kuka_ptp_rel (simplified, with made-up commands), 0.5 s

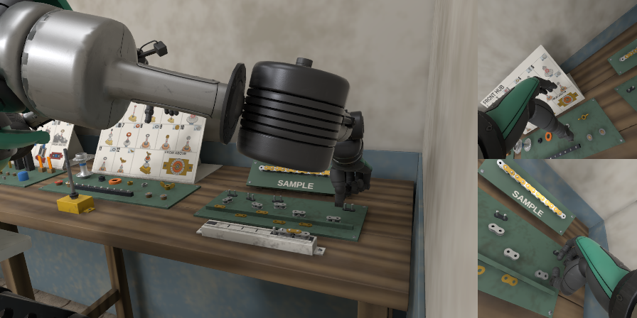R joints 48 70 -55 80 72 -42 10, 552 -464 39, -1 0 -100, 100 0 -1, 7, tips 17 31 107, 18 63 108, 7 43 74, -10 40 66, -22 39 59. L joints 58 3 -34 88 12 -100 34, 589 24 223, 0 0 -100, -100 0 0, 96, tips 15 12 123, 21 -106 124, 4 -106 125, -13 -107 122, -28 -104 102. Torso joints 285. Base. Camera -210 -598 370, 86 43 -28, 43 -90 -6

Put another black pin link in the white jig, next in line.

R: PTP_REL {A1 4.23, A2 -9.60, A3 1.01, A4 -15.48, A5 2.35, A6 -1.07, A7 -10.30}
R: GRIP(6.2)
R: SET_thumb({thumb_x -0.2, thumb_y 1.5, thumb_z -0.3})
L: PTP_REL {A1 -0.02, A2 0.00, A3 -0.01, A4 0.10, A5 -0.02, A6 -0.06, A7 0.03}
